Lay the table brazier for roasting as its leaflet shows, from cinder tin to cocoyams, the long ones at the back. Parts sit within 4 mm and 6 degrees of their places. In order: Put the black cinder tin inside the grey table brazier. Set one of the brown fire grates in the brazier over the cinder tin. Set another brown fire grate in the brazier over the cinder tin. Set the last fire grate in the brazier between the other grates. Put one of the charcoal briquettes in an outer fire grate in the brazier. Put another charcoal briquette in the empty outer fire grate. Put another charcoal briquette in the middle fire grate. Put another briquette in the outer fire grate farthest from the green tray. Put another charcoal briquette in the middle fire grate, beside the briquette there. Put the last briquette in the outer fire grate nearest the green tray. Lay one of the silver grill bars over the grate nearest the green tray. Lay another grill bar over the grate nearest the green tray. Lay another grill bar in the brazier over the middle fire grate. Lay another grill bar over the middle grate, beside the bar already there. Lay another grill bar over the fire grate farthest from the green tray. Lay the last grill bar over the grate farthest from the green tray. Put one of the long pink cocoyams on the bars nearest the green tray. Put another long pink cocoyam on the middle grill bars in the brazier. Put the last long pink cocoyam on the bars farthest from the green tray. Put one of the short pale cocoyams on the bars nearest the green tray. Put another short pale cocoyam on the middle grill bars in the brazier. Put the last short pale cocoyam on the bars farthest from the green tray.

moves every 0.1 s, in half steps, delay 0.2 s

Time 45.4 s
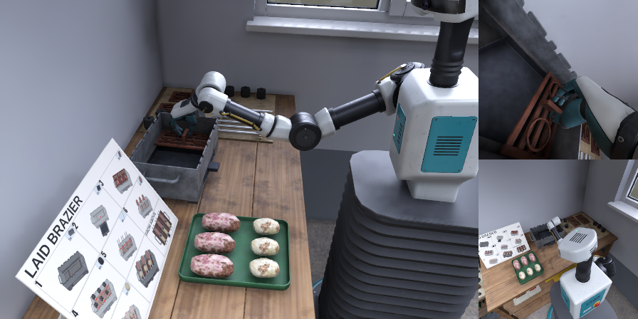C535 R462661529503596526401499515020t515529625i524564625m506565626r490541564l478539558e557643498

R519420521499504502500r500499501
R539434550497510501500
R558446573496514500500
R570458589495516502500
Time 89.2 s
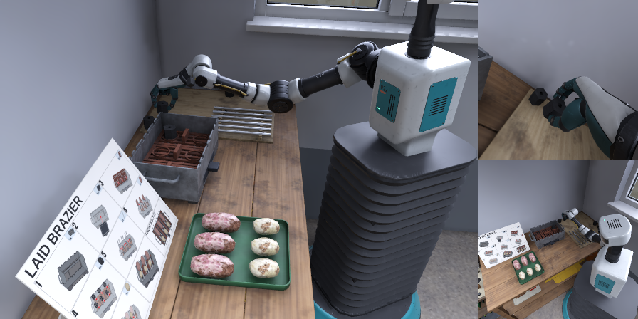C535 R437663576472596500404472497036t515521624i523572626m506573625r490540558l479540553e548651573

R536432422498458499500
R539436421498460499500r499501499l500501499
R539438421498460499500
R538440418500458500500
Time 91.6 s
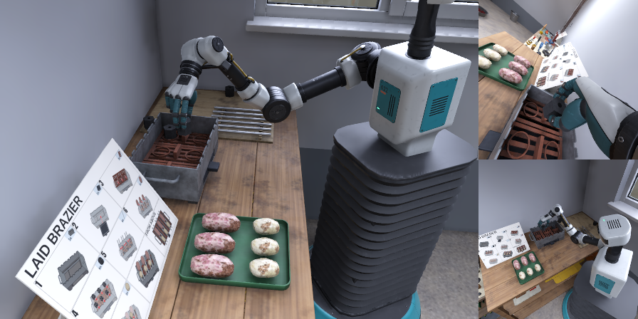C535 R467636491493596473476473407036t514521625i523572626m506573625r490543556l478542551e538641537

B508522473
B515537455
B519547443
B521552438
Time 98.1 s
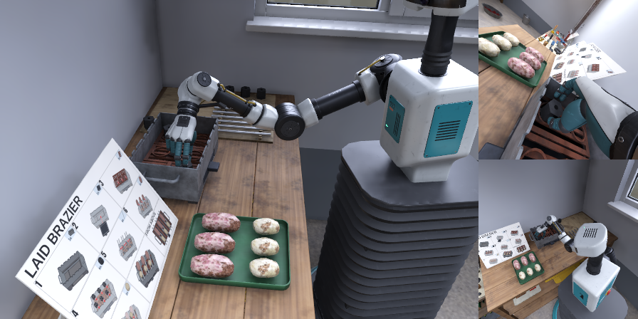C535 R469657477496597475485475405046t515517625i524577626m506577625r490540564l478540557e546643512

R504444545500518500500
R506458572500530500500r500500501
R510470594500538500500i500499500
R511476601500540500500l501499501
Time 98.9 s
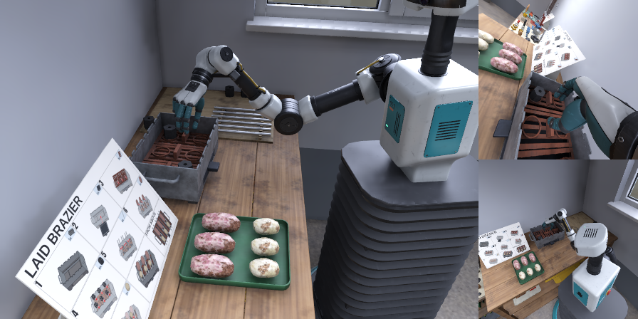C535 R470644507486597478447474419045t515517625i524576626m506577625r490540566l479539560e551649531

R508484602502542501500
R509484604502542501500
R509486604502542501500
R509486604500542500500
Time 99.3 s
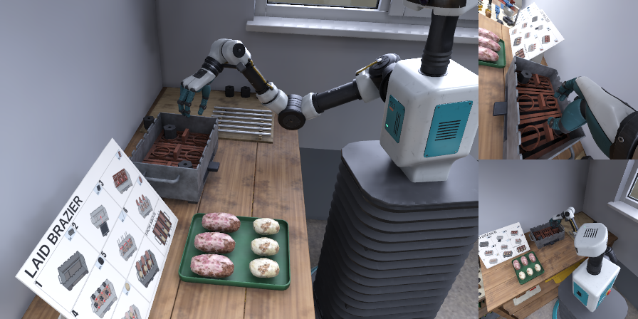C535 R471641525481597483430474434045t515517625i524576626m506577625r490540566l479539560e557651546

R509490604500540500500
R510492607500542500500
R514500609502542501500
R518508610501542503500
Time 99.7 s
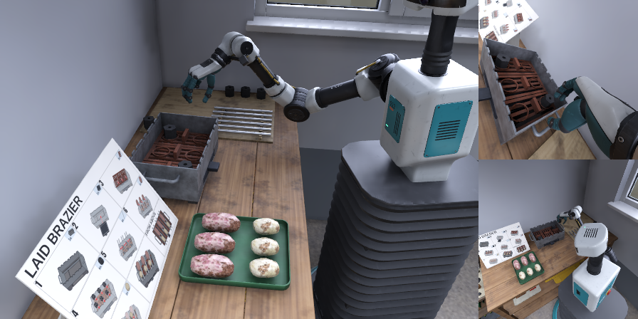C535 R473640546477597488414474456045t515517625i524576626m506577625r490540566l479539560e564650560

R524518611501542503500
R528524612499542502500
R528528610500542500500
R529530609500542500500
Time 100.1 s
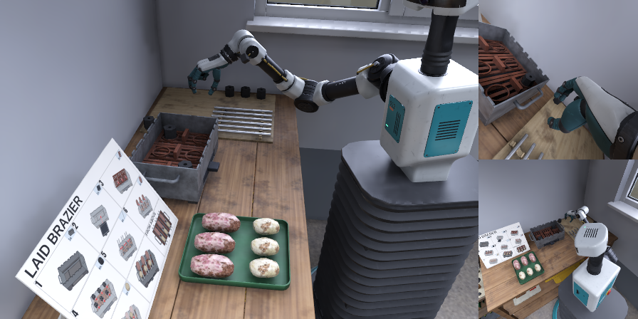C535 R476643567474596495406473481045t515517625i524576626m506577625r490540566l479539560e578648575

R530532607502542501500
R532532608502542501500
R532530608502542501500
R532530608500542500500
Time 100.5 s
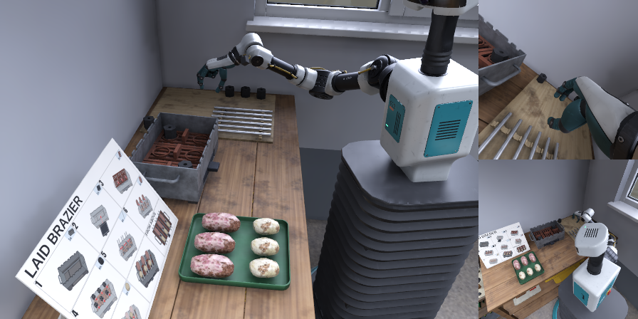C535 R482650589473596503404473507045t515517625i524576626m506577625r490540566l479539560e593640588

R530530607500542500500
R530530607500542500500
R530530607500542500500
R531530605502542501500
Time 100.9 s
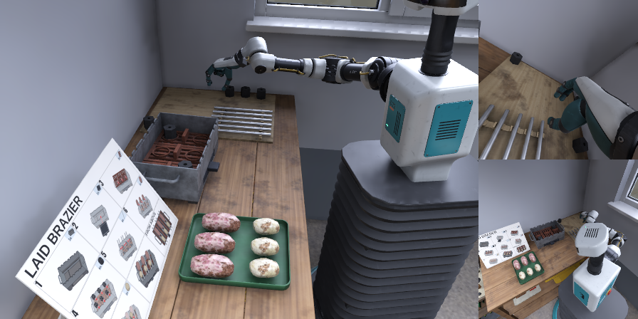C535 R487656610475596510410473534045t515517625i524576626m506577625r490540566l479539560e602630595

R530530607502544501500
R532534608500544500500
R530534607499542502500
R531536605502542501500
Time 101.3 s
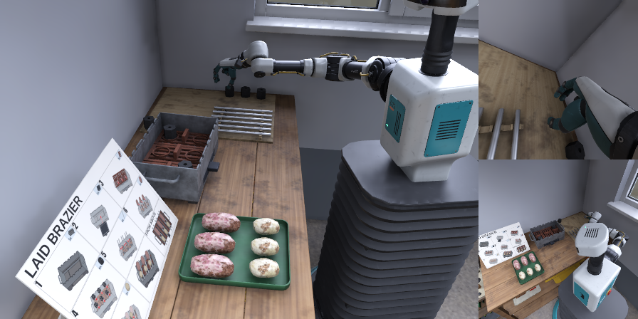C535 R493664633479596517425473560045t515517625i524576626m506577625r490540566l479539560e602632595

R527536593502538501500
R522534570500530500500
R514524543500518500500
R507512518
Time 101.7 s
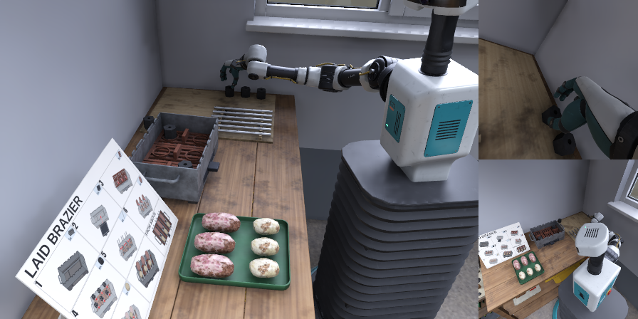C535 R498670649482596521439473574045t515517625i524576626m506577625r490540566l479539560e596640590

hold
R503496497502502501500
hold
hold
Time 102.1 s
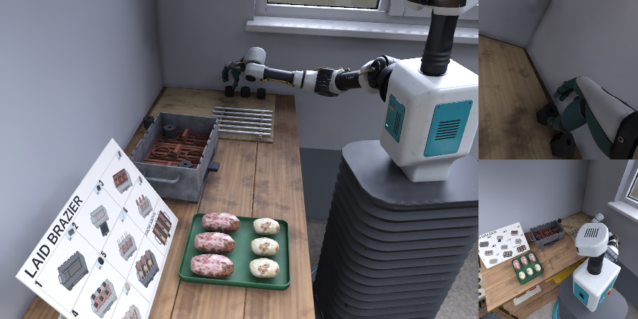C535 R498672652483596522442473577045t515517625i524576626m506577625r490540566l479539560e594642588

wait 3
R503494497
hold
hold
R505494498
hold
hold
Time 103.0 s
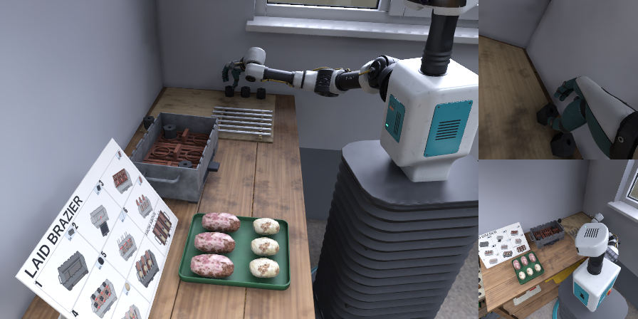C535 R498672652483596522442472577045t515517625i524576626m506577625r490540566l479539560e594642588

R503514497500498500500t500498500i500503500m500502500
R503532497501496498500
R503542497
R503530499
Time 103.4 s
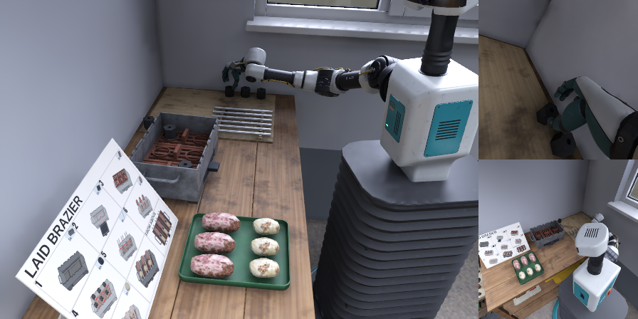C535 R499676652484596522441473576049t515515625i524579626m506579625r490540566l479539560e594643588

R503514499
R503502497
hold
hold
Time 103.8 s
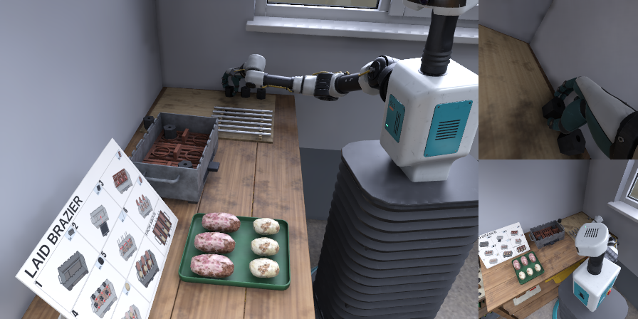C535 R498680652484596522441473576049t515515625i524579626m506579625r490540566l479539560e594645586

hold
Rt500506500i500495500m500495500
hold
Ri500494500m500495500
Rt500505500i500494500m500495500
Rt501500500i500494500m500495500
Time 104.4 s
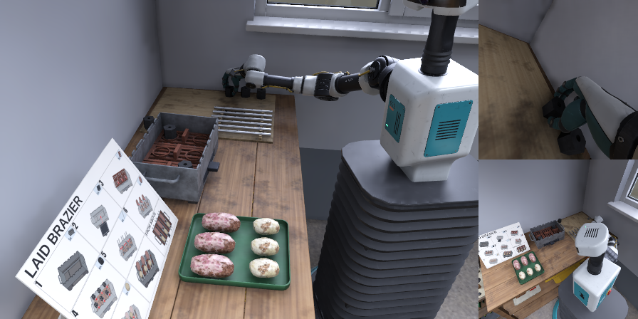C535 R498680652484596522441473576040t515520625i524575626m506575625r490540566l479539560e594645586

Rt501502499i500498499m500499499
Rt501508499i500497499m500498499r500500498l500500499
Rt501513498i499496499m500497499r500500497l500500497
R503488499t501513498i499495499m500496499l501500497
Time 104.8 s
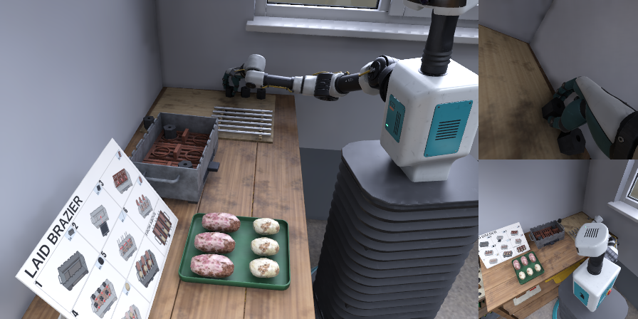C535 R498680652484596522441473576038t515519625i524572626m506572625r490540566l479539560e594645586

R503474499t501513498i499493499m500494499r500500497
R496460485r500500497l501501497
R486450461r500500497
R472446433t500513497r500500497l500500498
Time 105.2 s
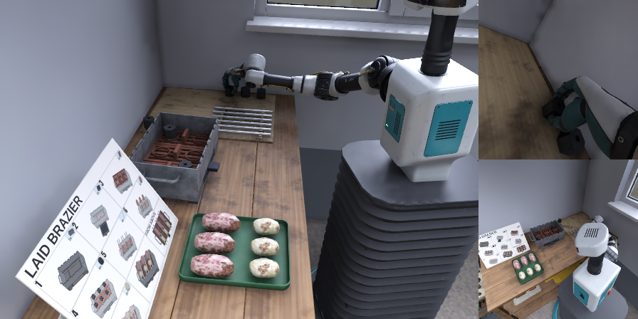C535 R498678652484596522441473576036t515521625i523572626m506572625r490540563l479539557e594644587

R460446411r500500497l500500498
R453450397
R450452389
R452454390r499501498l500501499
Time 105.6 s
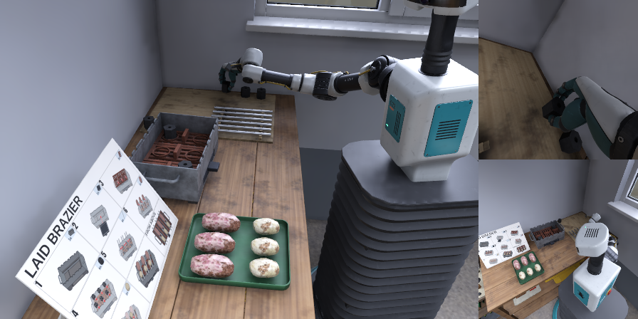C535 R492669639484596522441473576036t514521624i524572626m506572626r491540559l479540553e589647583

R452454390
R453456392
R452456390500498500500r500501499l500501499
R453458388
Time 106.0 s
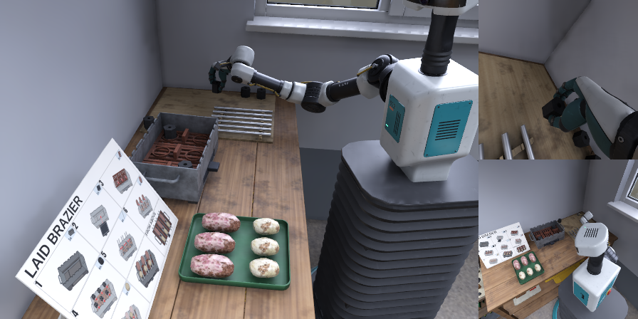C535 R482661619484596522441473576036t514521624i524572626m506572626r490541557l479541552e576653569

R453456386
R455458389r500502499
R456456390
R459458388500498500500
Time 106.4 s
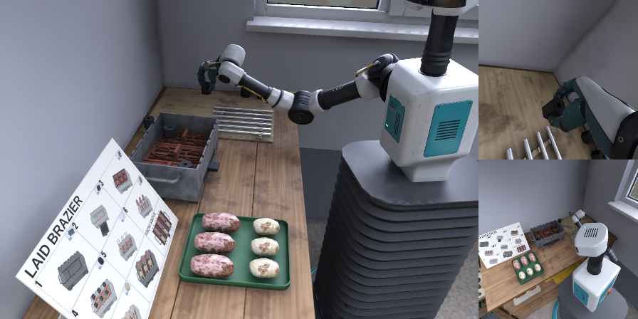C535 R473653598483596522440473575036t514521624i524572626m506572626r490541556l478541551e562654551

R463458384
R466462383500498500500
R467466381499496502500
R468472382499494502500
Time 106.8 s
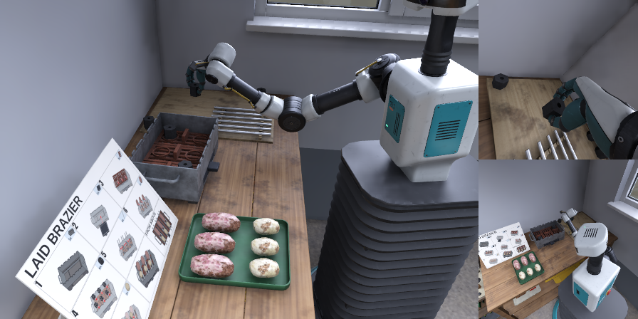C535 R465646576483596522440473575036t514521624i524572626m506572626r490543556l478541551e552650533

R472478379500492500500
R472484379500490500500
R471492376500488500500
R471498376500488500500
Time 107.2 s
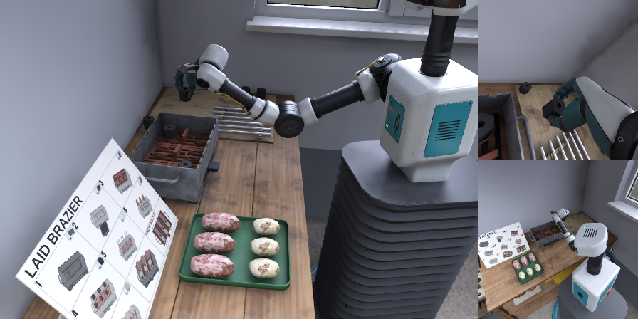C535 R458641554482596521437473572036t514521624i524572626m506572626r490543556l478541551e548646517

R471502376500488500500
R471508376499486502500
R470512378499484502500
R473518386499486502500t502512498m500494498
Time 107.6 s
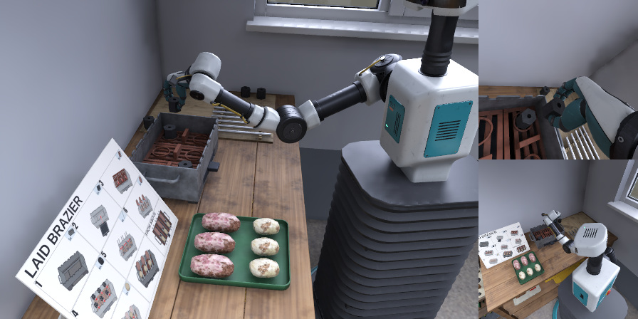C535 R451642527480596519430472566036t514521624i524572626m506572626r490543556l478541551e548642502

R476524396500488500500
R483538419500490500500
R491556455
R498568484
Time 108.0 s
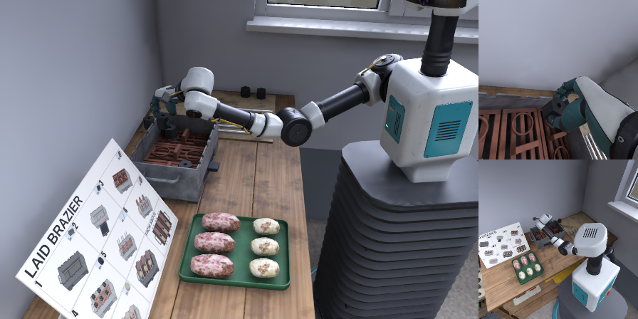C535 R446646509479596518426472561036t515521625i524572626m506572625r490543556l478541551e548638493

R501568498
R503548499
R503524497
R503504499
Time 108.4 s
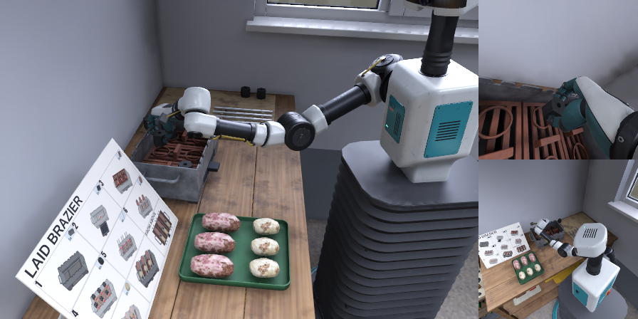C535 R445659506479596517425473560036t515521625i524572626m506572625r490543556l478541551e551643493

hold
hold
hold
hold
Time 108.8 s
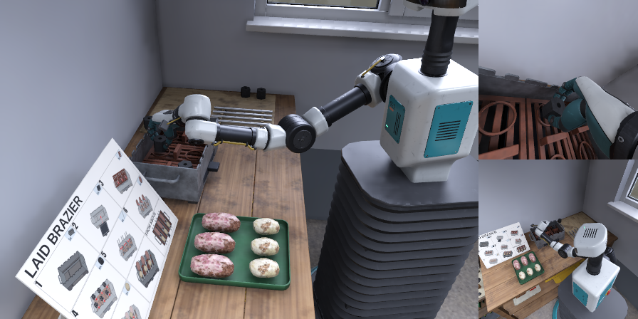C535 R445661506479596517425472560036t515521625i524572626m506572625r490543556l478541551e551643493

Rt500513498i500494499m500495499
R503498499498498499500
R502502501497496497500
R501510503496496494500
R502518501
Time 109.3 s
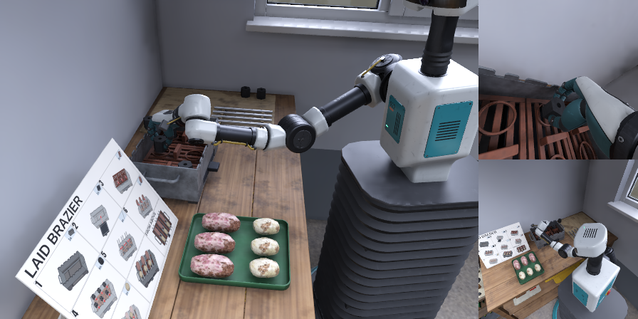C535 R445662506479596516424474559036t515521625i524572626m506572625r490543556l478541551e551643493

R503518499
R503510497
R503500499
hold
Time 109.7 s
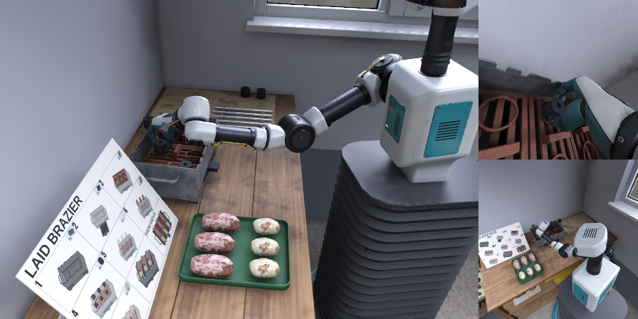C535 R445665506481597515423476559036t515521625i524572626m506572625r490543556l478541551e551644494

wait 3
R501498498
R501500498
hold
hold
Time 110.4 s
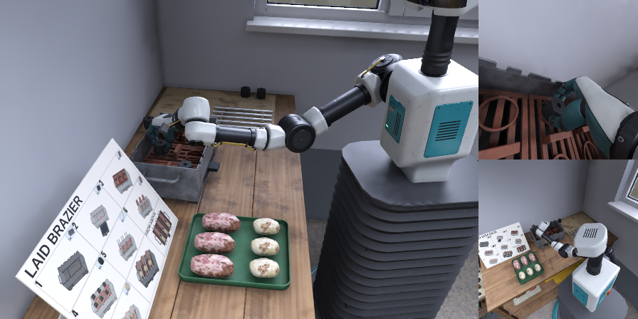C535 R445665506481597515423476559036t514521625i524572626m506572625r490543556l478541551e551644494

Rt501506499i500497499m500497499
Rt501500500i500499500m500499500
Rt500498500i500502500m500502500
Rt500496500i500504500m500504500
R503498499t500496500i500505500m500505500
Rm500503500r500500501l500500501
Rt500499500r500498504l500500503
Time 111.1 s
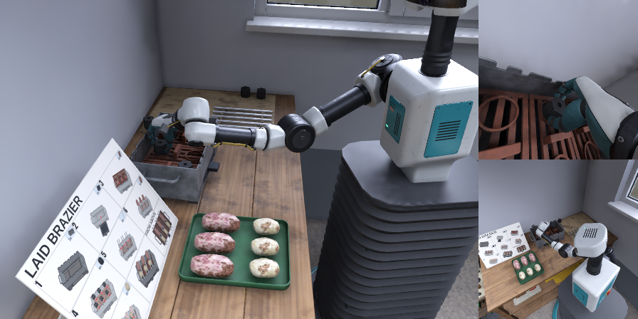C535 R445666506481597515423476559045t514516625i524576626m506577626r490543556l478541551e551644494

Rr500499503l500499503
R503488499t501501500i499500500r500498506l501498505
R503476499l500499503
R503454499r500500504l500500503
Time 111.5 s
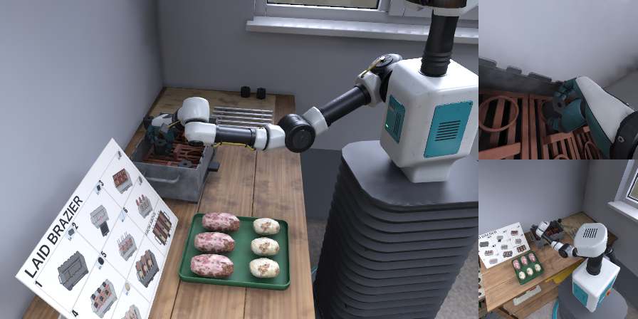C535 R445665506481597515423476559046t514516625i524577626m506577626r490541560l478540555e551644494

R503432497r500500502l500500502
R507420505r500500502
R512426518501502498500r500500502
R523442547502504496500r500500502l501500501
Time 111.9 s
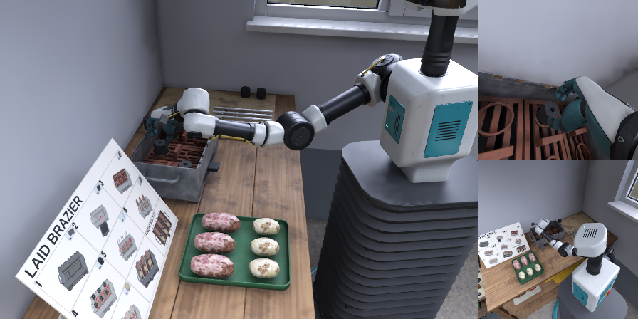C535 R445655506481597515423476559046t515516625i523577626m506577626r490540564l478540558e549640494

R537456575502506494500
R550472600501508492500
R555478609502508490500l500499501
R556484612502508490500
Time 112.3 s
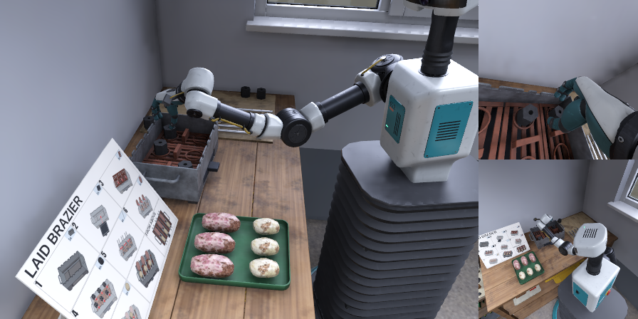C535 R451646519485597516424478561046t515516625i523577626m506577626r490540566l479540559e548642499

R556486612502508490500
R554494611503508488500
R554496611503508488500
R555504609501508487500
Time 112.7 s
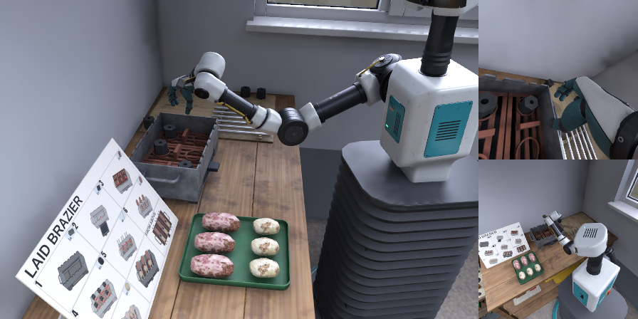C535 R462645541492598518426482565046t515516625i523577626m506577626r490540566l479539560e549647511

R555510609501508487500
R557516610502508486500
R555520609504508486500
R555522609503506488500
